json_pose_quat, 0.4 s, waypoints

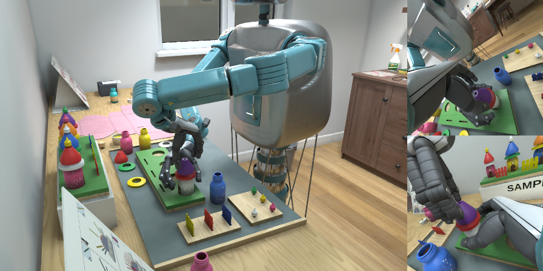R 493 272 67, 1 87 -50, 100 -1 1, 62, tips 16 8 125, 21 85 125, 4 85 125. L 486 282 139, -4 -2 -100, 89 45 -4, 60, tips 16 -9 124, 21 -84 125, 4 -84 125. Base. Camera 753 1012 520, -37 -85 -37, -92 40 -1
{"right": {"position": [0.493, 0.272, 0.067], "rotation": [0.350, -0.613, -0.610, -0.359], "gripper": 0.062, "thumb": [0.016, 0.008, 0.125], "index": [0.021, 0.085, 0.125], "middle": [0.004, 0.085, 0.125]}, "left": {"position": [0.486, 0.282, 0.139], "rotation": [0.010, -0.522, -0.853, 0.018], "gripper": 0.060, "thumb": [0.016, -0.009, 0.124], "index": [0.021, -0.084, 0.125], "middle": [0.004, -0.084, 0.125]}, "base": [0.000, 0.000, 0.000]}

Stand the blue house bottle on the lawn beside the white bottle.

{"right": {"position": [0.492, 0.232, 0.088], "rotation": [0.344, -0.617, -0.614, -0.353], "thumb": [0.015, 0.008, 0.125]}, "left": {"position": [0.426, 0.320, 0.125], "rotation": [0.001, -0.413, -0.911, 0.004], "thumb": [0.015, -0.009, 0.124]}}
